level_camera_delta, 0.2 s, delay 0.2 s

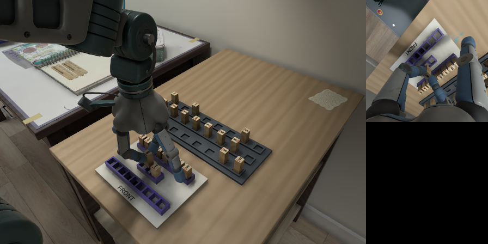R -88 415 389, 0 100 0, 68 0 73, 11, tips 0 -15 157, 108 0 151, 0 15 157, -97 0 156. Base. Camera 499, -2 65 76, 100 3 0

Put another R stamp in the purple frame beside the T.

R500504500500500500489t500510495i500500500m500485492r500500500 B500500500
